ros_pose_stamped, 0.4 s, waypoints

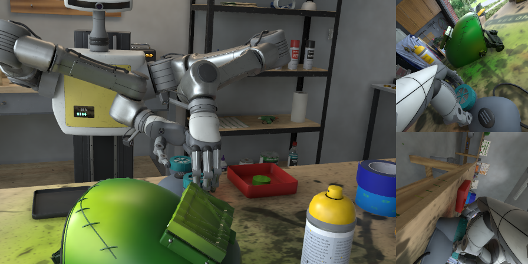R 553 245 64, 89 18 -42, -19 98 0, 53, tips 13 16 134, 25 85 135, 7 85 135, -11 79 131. L 676 270 72, -1 0 -100, -100 -4 1, 70, tips 12 -8 134, 25 -94 135, 6 -94 135, -11 -94 131. Camera 1531 144 433, -95 14 -28, 13 99 5
right_pose: {position: {x: 0.5530, y: 0.2452, z: 0.0643}, orientation: {x: -0.081, y: 0.840, z: 0.054, w: 0.534}}
right_gripper: {position: 0.0535}
right_thumb: {thumb_x: 0.0129, thumb_y: 0.0156, thumb_z: 0.1338}
right_index: {index_x: 0.0253, index_y: 0.0852, index_z: 0.1353}
right_middle: {middle_x: 0.0070, middle_y: 0.0852, middle_z: 0.1353}
right_ring: {ring_x: -0.0111, ring_y: 0.0788, ring_z: 0.1314}
left_pose: {position: {x: 0.6762, y: 0.2698, z: 0.0719}, orientation: {x: 0.721, y: -0.693, z: -0.002, w: 0.005}}
left_gripper: {position: 0.0696}
left_thumb: {thumb_x: 0.0117, thumb_y: -0.0082, thumb_z: 0.1338}
left_index: {index_x: 0.0251, index_y: -0.0940, index_z: 0.1355}
left_middle: {middle_x: 0.0063, middle_y: -0.0940, middle_z: 0.1353}
left_ring: {ring_x: -0.0110, ring_y: -0.0939, ring_z: 0.1309}

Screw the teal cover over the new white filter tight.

right_pose: {position: {x: 0.5532, y: 0.2451, z: 0.0641}, orientation: {x: -0.082, y: 0.840, z: 0.053, w: 0.534}}
right_gripper: {position: 0.0387}
right_thumb: {thumb_x: 0.0139, thumb_y: 0.0386, thumb_z: 0.1298}
right_index: {index_x: 0.0240, index_y: 0.0713, index_z: 0.1333}
right_middle: {middle_x: 0.0068, middle_y: 0.0763, middle_z: 0.1333}
right_ring: {ring_x: -0.0112, ring_y: 0.0793, ring_z: 0.1314}
left_pose: {position: {x: 0.6777, y: 0.2687, z: 0.0726}, orientation: {x: 0.936, y: -0.352, z: -0.001, w: 0.002}}
left_gripper: {position: 0.0698}
left_thumb: {thumb_x: 0.0114, thumb_y: -0.0083, thumb_z: 0.1343}
left_index: {index_x: 0.0251, index_y: -0.0945, index_z: 0.1355}
left_middle: {middle_x: 0.0063, middle_y: -0.0950, middle_z: 0.1353}
left_ring: {ring_x: -0.0110, ring_y: -0.0940, ring_z: 0.1309}
